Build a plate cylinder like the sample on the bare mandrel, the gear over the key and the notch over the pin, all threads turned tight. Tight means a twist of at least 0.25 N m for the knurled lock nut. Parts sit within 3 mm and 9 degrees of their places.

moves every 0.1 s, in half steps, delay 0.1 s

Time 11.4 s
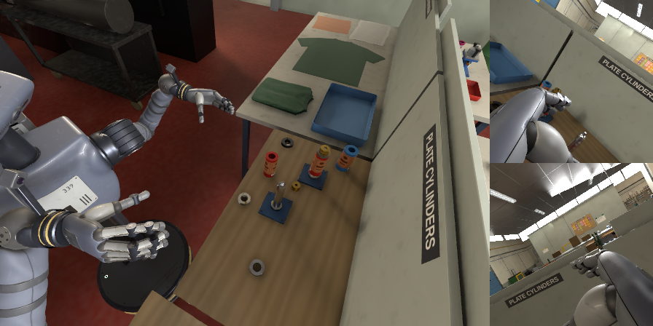C552 R460595294585518550553462424096t515488623i521606624m504606625r487607622l472604602e389655236 L478634408546531417412508453096t515512623i521394624m504394625r487393622l472396602e387687440

hold
B503500505
B510500518
L502500500 B520501536
L504502500 B529501551
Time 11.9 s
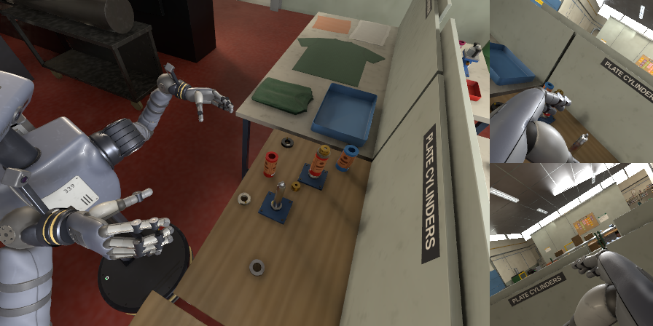C552 R463595297583518553556462426096t515488623i521606624m504606625r487607622l472604602e393655236 L477633410549531419413508450096t515512623i521394624m504394625r487393622l472396602e386687439

R510504500 B536502560
B538502565
B538502566
B534502559
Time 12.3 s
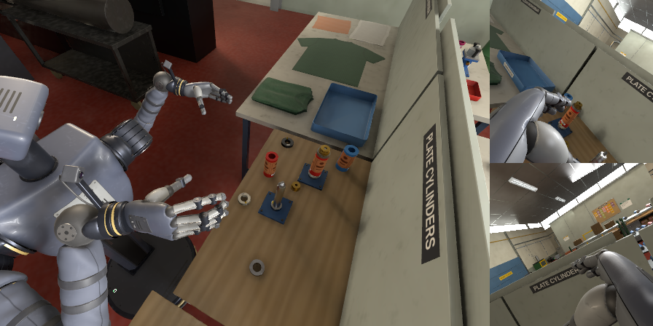C552 R484595308572518567568462438096t515488623i521606624m504606625r487607622l472604602e423655236 L476634423563531429424508436096t515512623i521394624m504394625r487393622l472396602e381687435

R496498502 B528501548
B519501532
B509500515
R492496496 L496498498
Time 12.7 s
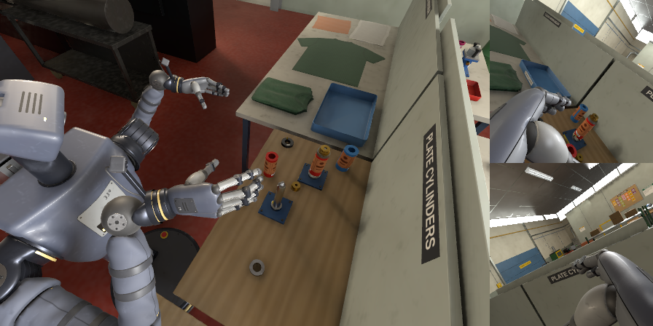C552 R497596319562518576576462447096t515488623i521606624m504606625r487607622l472604602e450655240 L474634432572531438433508426096t515512623i521394624m504394625r487393622l472396602e377687430

hold
hold
R504502500
hold
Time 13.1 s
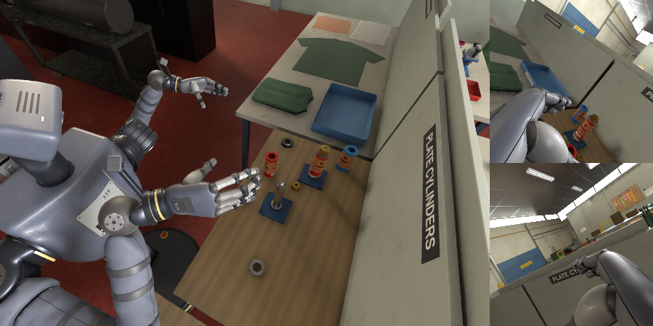C552 R495595319562518576576462447096t515488623i521606624m504606625r487607622l472604602e449655240 L474634431572531438433508426096t515512623i521394624m504394625r487393622l472396602e377687431

hold
hold
hold
hold
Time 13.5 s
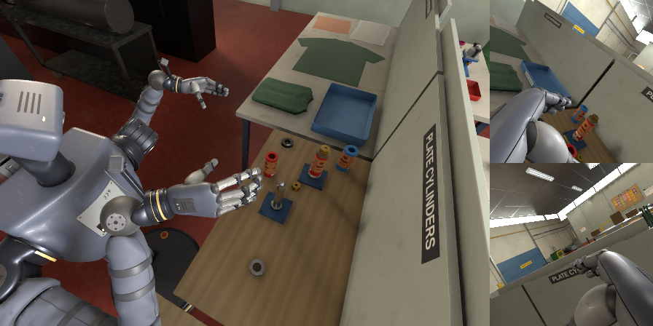C552 R496595319562518576576462447096t515488623i521606624m504606625r487607622l472604602e449655240 L474634431572531438433508426096t515512623i521394624m504394625r487393622l472396602e378687431

hold
R500494500 L500494500
R498484500e500484500 L500484500e500484500
R498470500e498470498 L500472500e500470498
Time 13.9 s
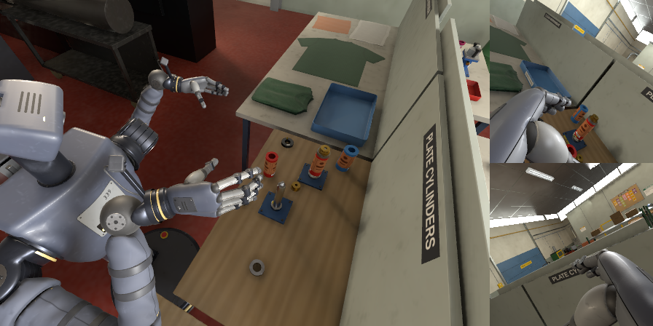C552 R496594319562518576576462447096t515488623i521606624m504606625r487607622l472604602e450655240 L474633431572531438433508426096t515512623i521394624m504394625r487393622l472396602e378687431

R500460500e500460500 L498460500e500460498
R500452498e502454502 L498450498e502454506
R500448498e504450502 L500448500e502450510
R500456500e502458502 L500458500e500458502
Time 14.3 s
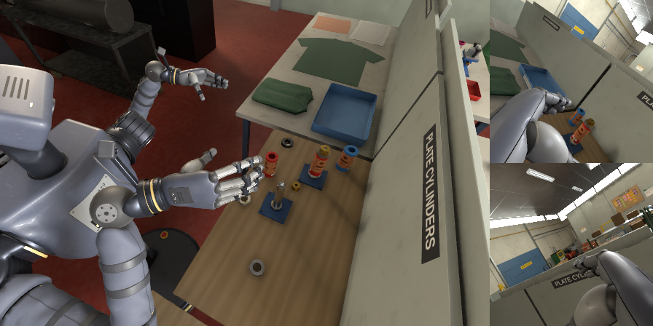C552 R496585319562518576576462447096t515488623i521606624m504606625r487607622l472604602e450647240 L474623431572531438433508426096t515512623i521394624m504394625r487393622l472396602e378679431

R500460502e500462500 L500462500e500462498
R500460500e500460500 L500460500e500460498
R500458498e500458500 L500458500e500458500
R498460498e500460500 L500458500e500460500
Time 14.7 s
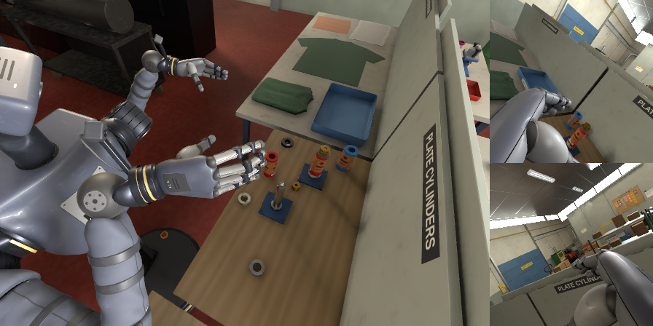C552 R496574319562518576576462447096t515488623i521606624m504606625r487607622l472604602e450635240 L474613431572531438433508426096t515512623i521394624m504394625r487393622l472396602e378667432

R498460500e500460500 L500460500e500460500
R500460500e500460500 L500460500e500462498
R500460500e500458500 L500460500e500460498
R500460500e500460500 L500460498e500460498
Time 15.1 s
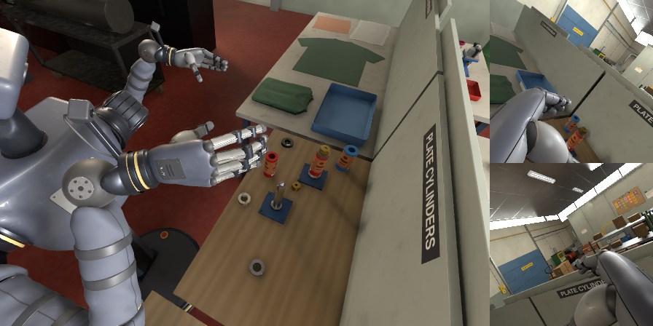C552 R496567319562518576576462447096t515488623i521606624m504606625r487607622l472604602e450628240 L474605431572531438433508426096t515512623i521394624m504394625r487393622l472396602e378661432

R500458500e500460500 L498458498e500460500
R500460500e500460500 L498460500e500460500
R500466500e498466498 L500466500e498464494
R500478500e496476496 L500480500e498474488
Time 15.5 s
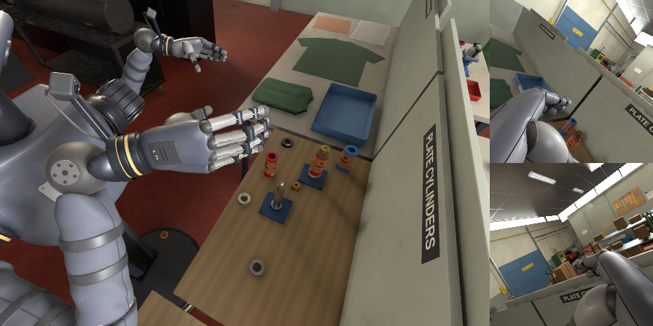C552 R496558319562518576576462447096t515488623i521606624m504606625r487607622l472604602e450619240 L474597431572531438433508426096t515512623i521394624m504394625r487393622l472396602e378652432

L500492500
hold
hold
R500498500
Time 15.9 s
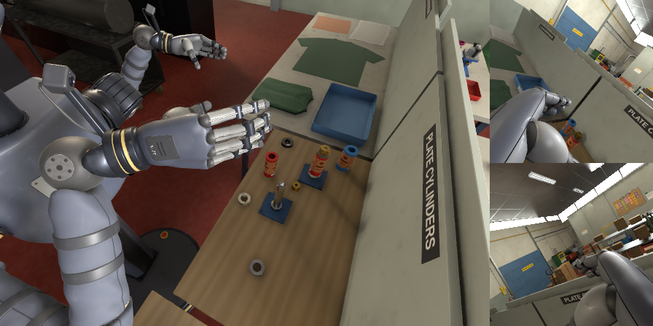C552 R496557319562518576576462447096t515488623i521606624m504606625r487607622l472604602e449617240 L474595431572531438433508426096t515512623i521394624m504394625r487393622l472396602e377649430

hold
hold
Li499500500m500508500r500503501
Li497500500m500530494r500525500l501510505
Li495500500m501553474r501555484l504540505
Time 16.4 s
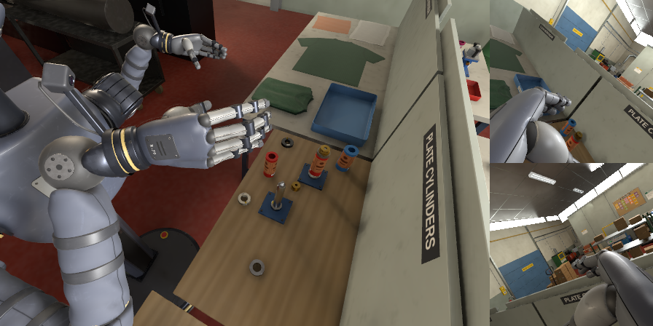C552 R496556319562518576576462447096t515488623i521606624m504606625r487607622l472604602e449616240 L474595431572531438433508426096t515512623i521394624m504399625r487395622l472396602e378649430

Li495500500m502552453r502559458l507562484
Lm502531457r502539446l506552457
Ll503525456
Lr501502484l500503472
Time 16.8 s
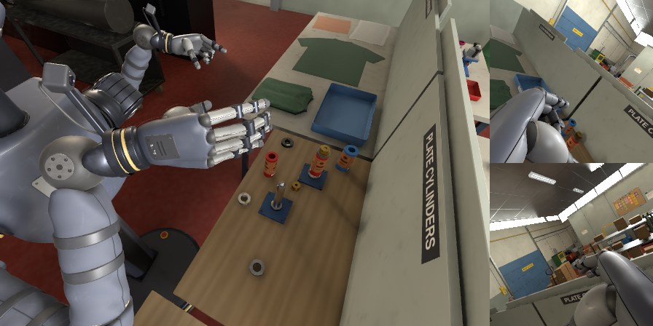C552 R496556319562518576576462447096t515488623i521606624m504606625r487607622l472604602e449616240 L474595431572531438433508426072t515512623i515395624m506455583r489458583l478458588e378649430

Lm500500498r501500496l500500493
Ll501500498
Lm500500499l501500498
L500498498498500498500
L504496498496500496500
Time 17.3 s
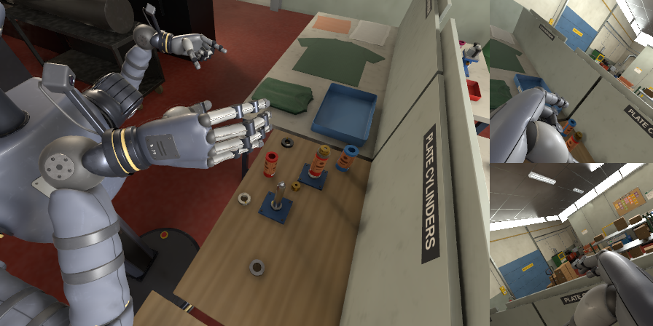C552 R496556319562518576576462447096t515488623i521606624m504606625r487607622l472604602e449616240 L474595431572531438433508426072t515512623i515395624m506456575r491460567l479462562e378649431

L506492496492500494500
L510488494488502490500e504506496
L512484494484502486500e506510494
L514480494480502483500e510516490
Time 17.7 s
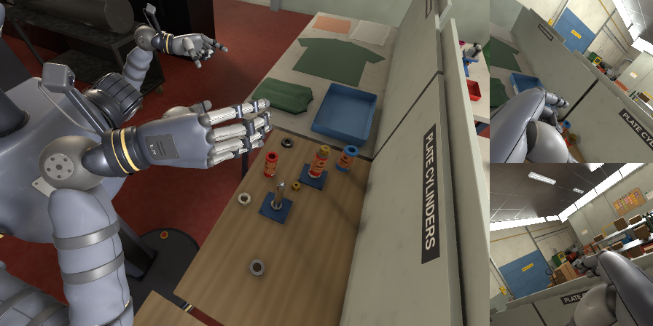C552 R496556319562518576576462447096t515488623i521606624m504606625r487607622l472604602e449616240 L475593430573524436433507426072t515512623i515395624m506457574r491460567l479461560e379650430

L516476492473504479500e514520488
L516472492469504477500e516522488
L516470492465506473500e518524486
L514466494461506469500e520526481
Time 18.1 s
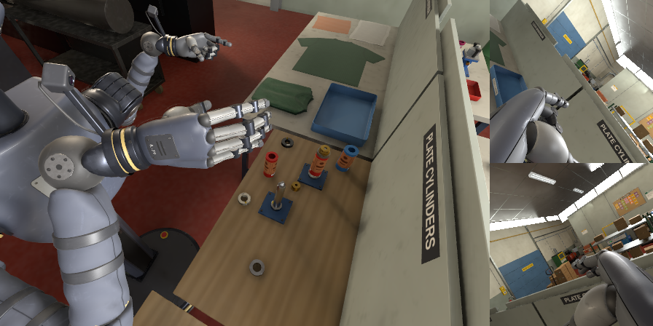C552 R496556319562518576576462447096t515488623i521606624m504606625r487607622l472604602e449616240 L479587429573501432432503427072t515512623i515395624m506457574r491460567l479461560e381654428

L512462496457508467500e524528481
L508458498451510465500e527528479
L504456502447514463500e531530477
L498458506445516461500e533530473
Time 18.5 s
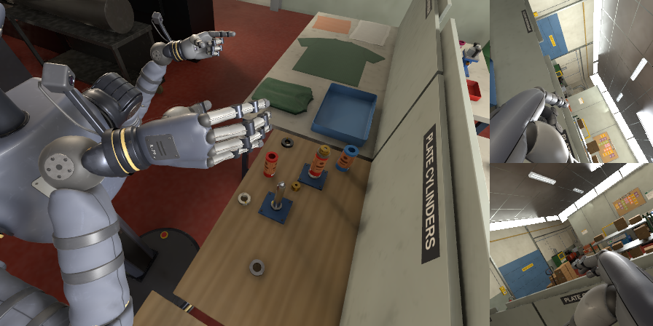C552 R496556319562518576576462447096t515488623i521606624m504606625r487607622l472604602e449616240 L481578428564461434427497432072t515512623i515395624m506457574r491460567l479461560e386660424

L494460512441516460500e535532471
L490464516437520456500e539532471
L485470522433522454500e541532469
L483478528431524452500e543530465
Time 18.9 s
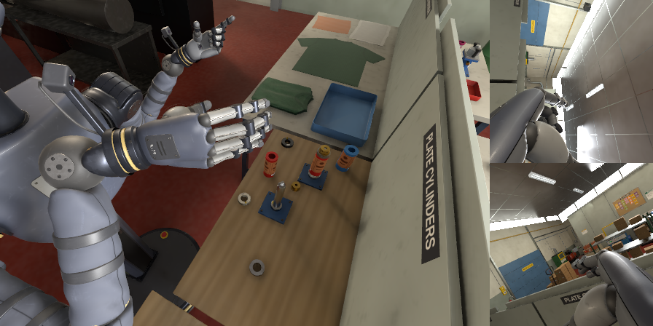C552 R496556319562518576576462447096t515488623i521606624m504606625r487607622l472604602e449616240 L479566432533415458416494446072t515512623i515395624m506457574r491460567l479461560e397668416

L481488533431528450500e547528463
L479500537429530448500e551526461
L481514539427532446500e553524461
L483526534426534444500e555520461
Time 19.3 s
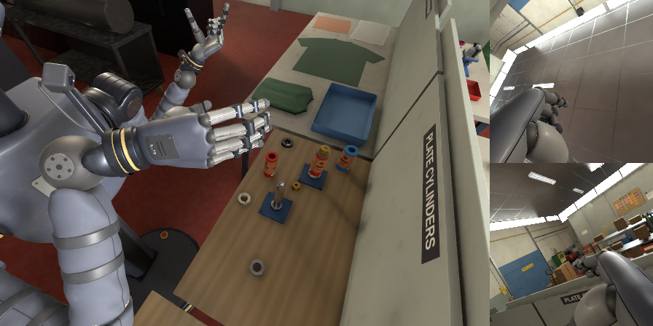C552 R496556319562518576576462447096t515488623i521606624m504606625r487607622l472604602e449616240 L474564440498400500407502464072t515512623i515395624m506457574r491460567l479461560e405672410

L491542532424534442500e557518458
L499556526424534440500e559514456
L508568518424536440500e559510454
L520580507422536438500e559508452
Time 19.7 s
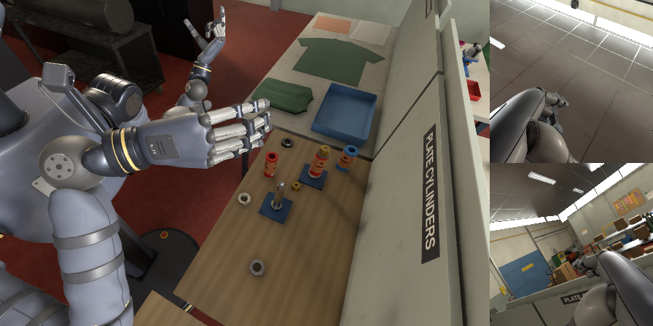C552 R496556319563518576576462447096t515488623i521606624m504606625r487607622l472604602e449616240 L470573449465425556406529480072t515512623i515395624m506457574r491460567l479461560e417676401

L534592493420538436500e561504452
L551604475418540434500e557502450
L571612454416542432500e551500449
L582610436418538434500e543496449
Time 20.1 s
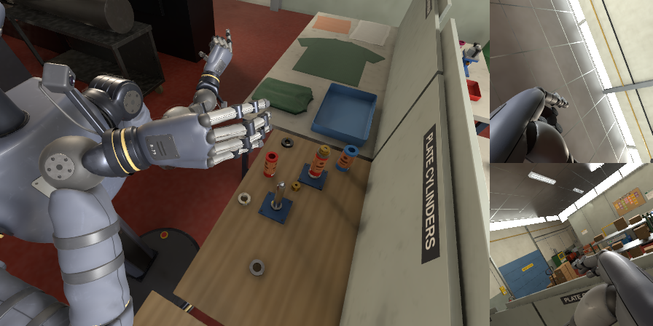C552 R496556319562518576576462447096t515488623i521606624m504606625r487607622l472604602e449616240 L478596449467490594422560479072t515512623i515395624m506457574r491460567l479461560e429678391

L584602422424532440500e533496453
L578592416431526446500e521498457
L572584412437522452500e513498462
L564576410441516456500e509498466
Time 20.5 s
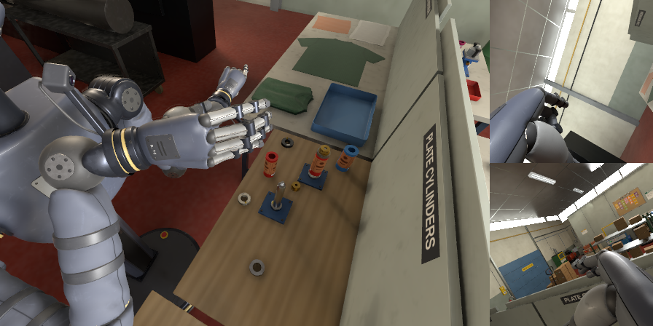C552 R496556319562518576576462447096t515488623i521606624m504606625r487607622l472604602e449616240 L497620433500551586446573457072t515512623i515395624m506457574r491460567l479461560e436677381

L556570410443510460500e507498468
L550564411445506465500e503498470
L540558413449502469500e501498472
L532554415451500471500e499498474
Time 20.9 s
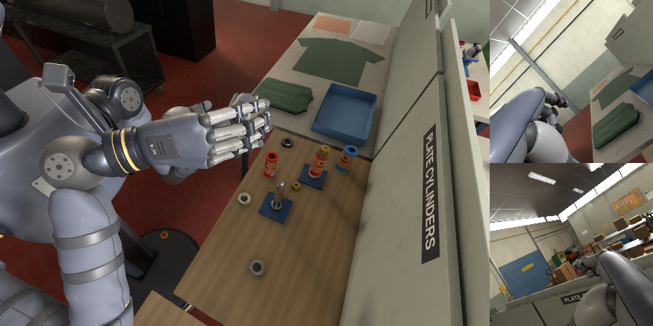C552 R496556319562518576576462447096t515488623i521606624m504606625r487607622l472604602e449616240 L510637412526578557462563432072t515512623i515395624m506457574r491460567l479461560e437677374

L526548417453496473500e499500474
L520542419457494477500e499498476
L516538424459492481500e499496478
L510536428464492485500e499496478
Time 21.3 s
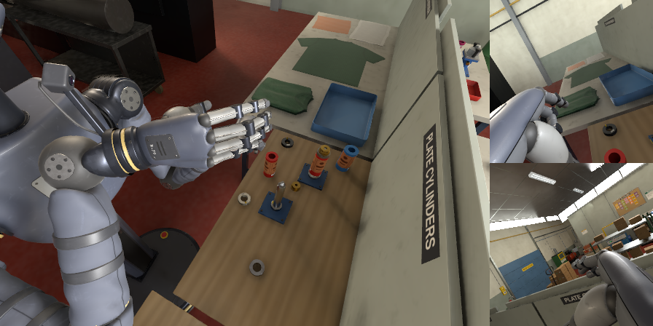C552 R496556319562518576576462447096t515488623i521606624m504606625r487607622l472604602e449616240 L518649390543586527477540411072t515512623i515395624m506457574r491460567l479461560e436676367

L504532434466492487500e497498480
L502526440470490489500e500498482
L501522446474490491500e500496484
L499520452476490493500e500498486
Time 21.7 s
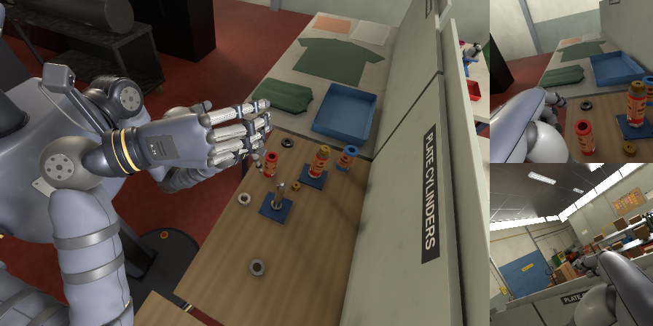C552 R496556319562518576576462447096t515488623i521606624m504606625r487607622l472604602e449616240 L519655377550586511485521403072t515512623i515395624m506457574r491460567l479461560e436676364

L497516458480490495500e500498488
L497514464482492494500e500498488
L497512470486494496500e498498490
L495508478490494498500e500498494
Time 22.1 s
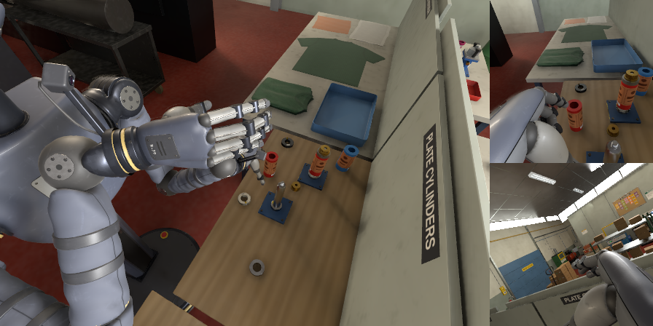C552 R496556319562518576576462447096t515488623i521606624m504606625r487607622l472604602e449616240 L519659367554584502493507400072t515512623i515395624m506457574r491460567l479461560e436675361

L498506484492496498500e500498496
L498504488494498498500e500500496
hold
hold
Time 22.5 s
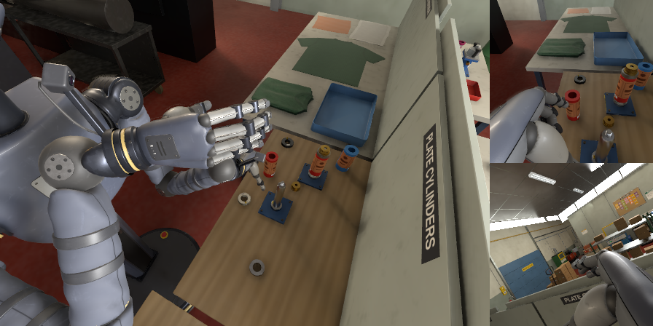C552 R496556319562518576576462447096t515488623i521606624m504606625r487607622l472604602e449616240 L518661363555583498497500400072t515512623i515395624m506457574r491460567l479461560e435675360

hold
hold
hold
L500500500
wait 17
L494530502500494500500t500492502i500510502e491508528
L484562506500490500500t500496501i500509503e479514557
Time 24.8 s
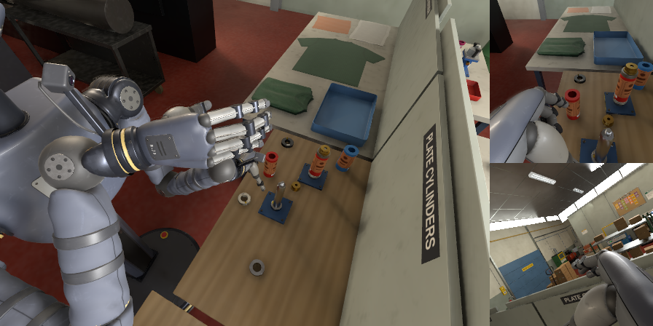C552 R496556319562518576576462447096t515488623i521606624m504606625r487607622l472604602e449616240 L518661363555583498497500400071t515512623i515395624m506457574r491460567l479461560e436675360

L470582515500488500500t500484503i500520503m500500498r500500498l500499498e458518563
L457588521498488500500t500495500i500503500m500499500r499500500l500499500e433516548
L451592523498490500500m500500501e419514534
L451592521500492500500t500493500i500502500m500500499r500500499l500501500e417508530
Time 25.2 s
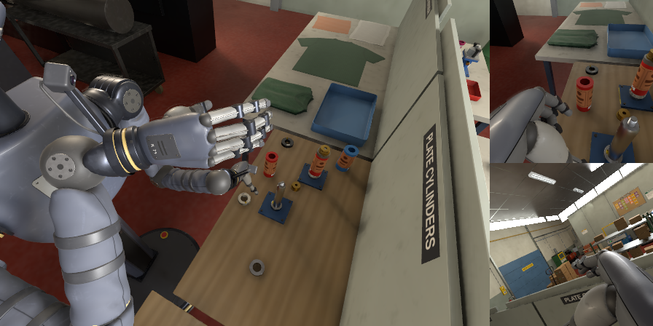C552 R496556319562518576576462447096t515488623i521606624m504606625r487607622l472604602e449616240 L511679366555583503506500400052t515500625i515410627m506456573r490460566l479460559e426679372

L452594519500494500500t500501499i500497499m500500501r500499500l500501500e423502528
L456596519500496500500e429498528
L459596521500496500500i500495499m500500501r500500501e439496524
L460592519500494500500t500502500e451494521
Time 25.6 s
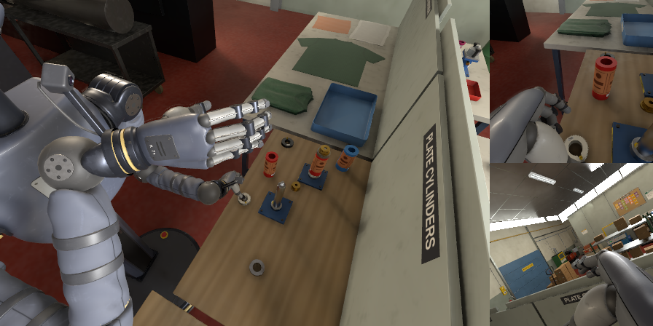C552 R496556319562518576576462447096t515488623i521606624m504606625r487607622l472604602e449616240 L501700371555583505510500401055t515501624i515405625m506456575r490459566l479461559e409680378

L468576515500494500500e475496527
L480556511500496502500e495498530
L490530506500498502500e503498520
L498510502
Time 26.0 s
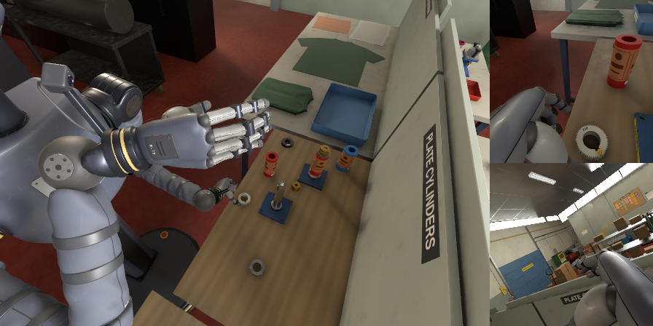C552 R496556319562518576576462447096t515488623i521606624m504606625r487607622l472604602e449616240 L495715374555583508514500401056t515502624i515404625m506456574r490460566l479461559e403679385

hold
hold
L500498498
hold
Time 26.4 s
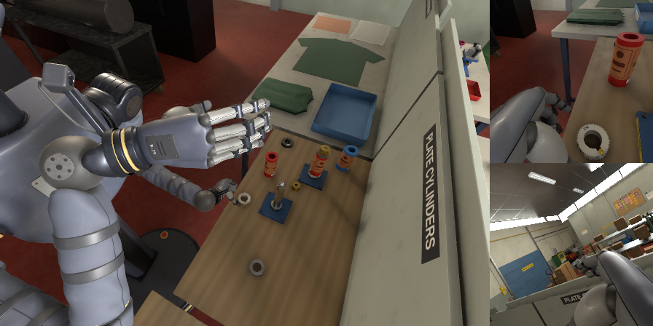C552 R496556319562518576576462447096t515488623i521606624m504606625r487607622l472604602e449616240 L495715374554584508514500401056t515502624i515404625m506456574r490460566l479461559e403678385

hold
L502498498
hold
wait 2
L508516502t500495500i500505500
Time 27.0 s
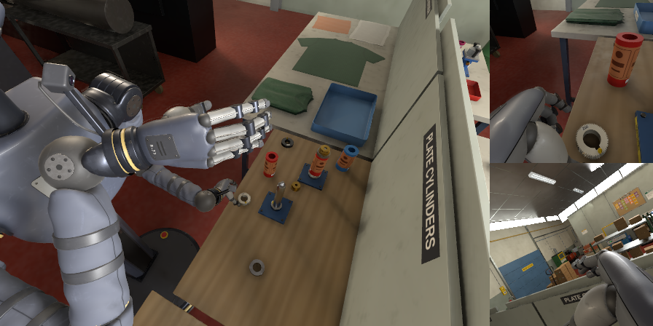C552 R496556319562518576576462447096t515488623i521606624m504606625r487607622l472604602e449616240 L495715374554584508514500401056t515502624i515404625m506456574r490460566l479461559e403679384

L518530504
L522538503t500495500e528502511
L524540503t500496500i500505500e537502523
L524536505t500496500i500505500e532502515
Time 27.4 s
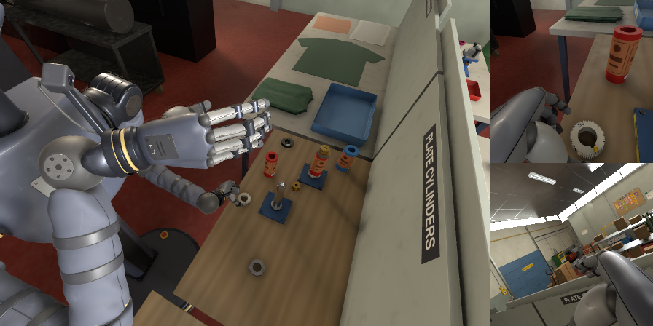C552 R496556319562518576576462447096t515488623i521606624m504606625r487607622l472604602e449616240 L498720374554584508514500401049t515497624i515409625m506456574r490460566l479461559e406679385

L518530506t500496500i500505500e522502503
L510516502t500496500i500505500
Lt500496500i500505500
Lt500496500i500505500
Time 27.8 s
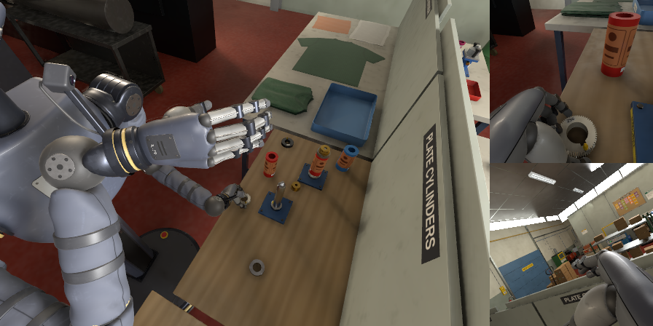C552 R496556319562518576576462447096t515488623i521606624m504606625r487607622l472604602e449616240 L502727375554584508514500401042t515493624i515415625m506456574r490460566l479461559e412679387

Lt500496500i500505500
Lt500496500i500505500
Lt500499500i500501500
Lt500495500i500505500m500500499r500500499l500499499
Lt501490499i501510499m500500497r500500497l501500497
Lt500489499i501512499l501499497
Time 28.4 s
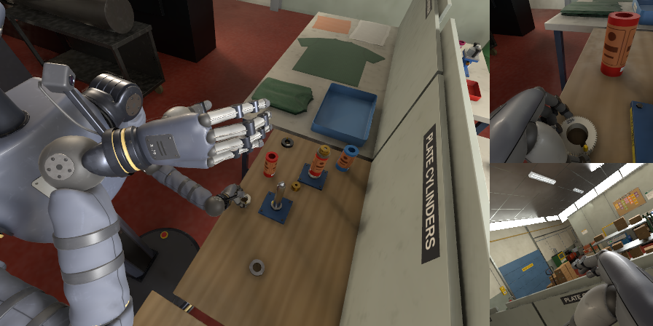C552 R496556319562518576576462447096t515488623i521606624m504606625r487607622l472604602e449616240 L502727375554584508514500401036t515489625i515420626m506456574r490460566l478461559e412679387

Lt500487499i501513498m500500497r500500497
Lm500500497r500500497l501499497
Lt501488499m500500497r500500497
Lt501487499m500500497r500500497l500500498
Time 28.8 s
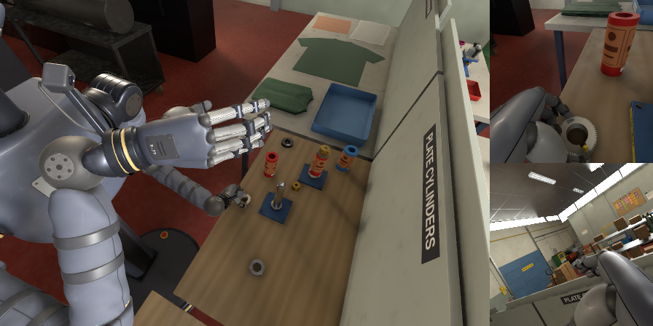C552 R496556319562518576576462447096t515488623i521606624m504606625r487607622l472604602e449616240 L502727375554584508514500401035t515488624i515421625m506456570r490460562l479460556e412679387

Lm500500497r500500497l500500498
hold
L500500502m500500497r500499497l500499498
hold
Lm500500497
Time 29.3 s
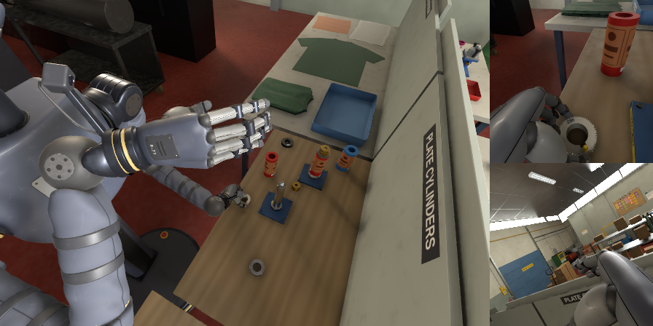C552 R496556319562518576576462447096t515488623i521606624m504606625r487607622l472604602e449616240 L502727375554584508514500401035t515488624i515421625m506456566r490460558l479460553e412679387

hold
Lm500499498r499499499l500499499
L500496500500504500500
L502484500500512500500e497496526
L506468500500522500500r500498499e501492548
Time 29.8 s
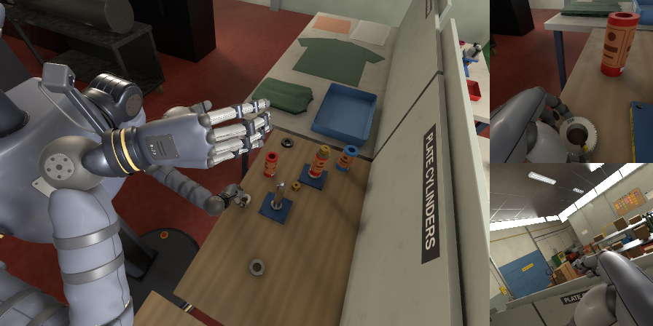C552 R496556319562518576576462447096t515488623i521606624m504606625r487607622l472604602e449616240 L502726375555584507513500401035t515488624i515421625m506455563r490458556l478458551e411679387

L514454500500532500500
L522444499500536500500
L528436497500538500500
L532430495500538500500e520484558
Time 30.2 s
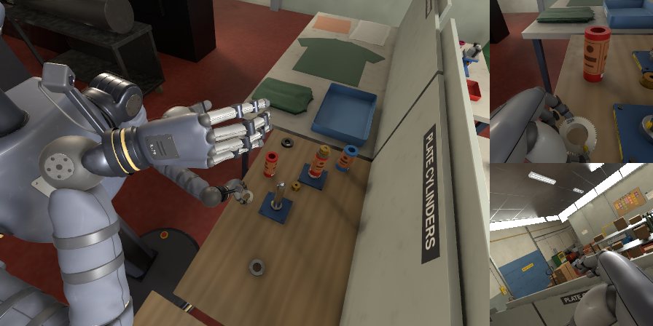C552 R496556319562518576576462447096t515488623i521606624m504606625r487607622l472604602e449616240 L505717374555584495492500400035t515488624i515421625m506455563r490457556l478458551e412677398

L536428493500538498500e530482557
L536428493500538498500e531480555
L534430495500538500500e533476553
L534432497500538500500e535472555
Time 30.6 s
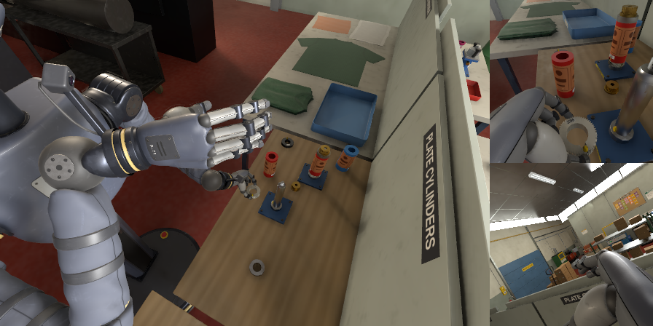C552 R496556319562518576576462447096t515488623i521606624m504606625r487607622l472604602e449616240 L513702373551583480464500407035t515488624i515421625m506455562r490457556l478458551e417673410

L530436497500540500500
L528440495500540500500
L526444495498538500500
L524448497498538500500
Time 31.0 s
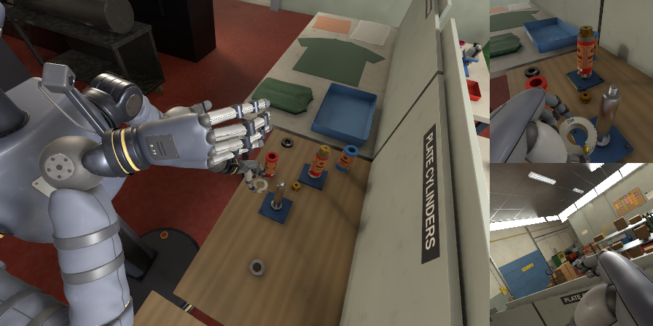C552 R496556319562518576576462447096t515488623i521606624m504606625r487607622l472604602e449616240 L519688371543584466438500422035t515488624i515421625m506455562r490457556l478458551e425667421

L520454497500538500500e530450557
L518460498500538500500e528446557
L518466500500538500500e523444553
L516472500500538500500e521444549
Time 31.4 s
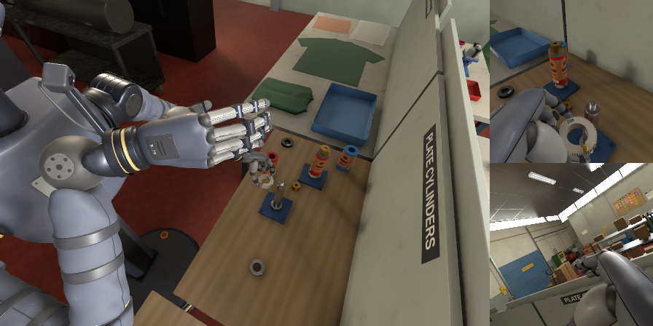C552 R496556319562518576576462447096t515488623i521606624m504606625r487607622l472604602e449616240 L523678370532584455418500442035t515488624i515421625m506455562r490457556l478458551e431657433

L516476500500538500500e521442545
L516480498498538500500e521440541
L516484498498538500500
L516488498500538500500
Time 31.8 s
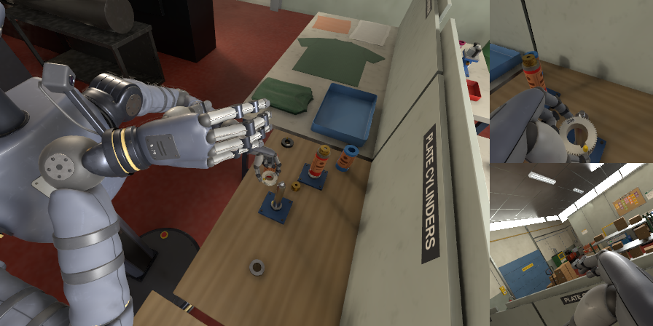C552 R496556319562518576576462447096t515488623i521606624m504606625r487607622l472604602e449616240 L526673369517584448405500468035t515488624i515421625m506455562r490457556l478458551e436644443

L518492498500538500500
L520496495500538500500
L522496495500538500500
L524498495500538500500
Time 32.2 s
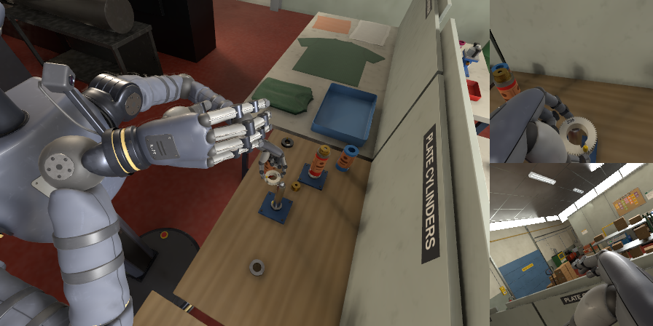C552 R496556319562518576576462447096t515488623i521606624m504606625r487607622l472604602e449616240 L530671369502584445400500496035t515488624i515421625m506455562r490457556l478458551e443632448

L526500495498538500500
L526502495498538500500
L524504493500540500500
L522504491500540500500
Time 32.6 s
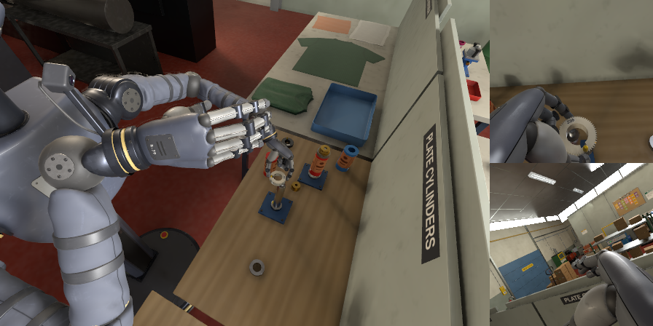C552 R496556319563518576576462447096t515488623i521606624m504606625r487607622l472604602e449616240 L535671368484583447404499528035t515488624i515421625m506455562r490457556l478458551e453632443

L520504493500538498500
L514504494500532498500
L506502496500526500500
L502510498500518500500
